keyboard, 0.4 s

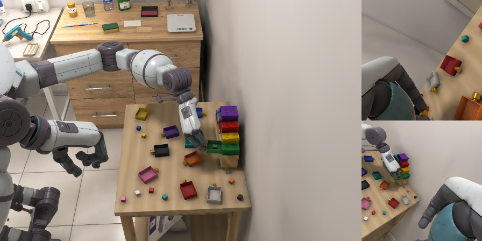R -222 626 506, 0 100 1, 89 0 46, 11, tips 21 35 153, 23 80 154, 9 54 92. L 74 933 854, 48 87 -11, -4 14 99, 1, tips 21 -43 153, 24 -72 154, 9 -56 79. Base. Camera 1834, 0 69 72, 100 1 0

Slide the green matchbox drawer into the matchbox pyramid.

L> d2 s3 q2 x1
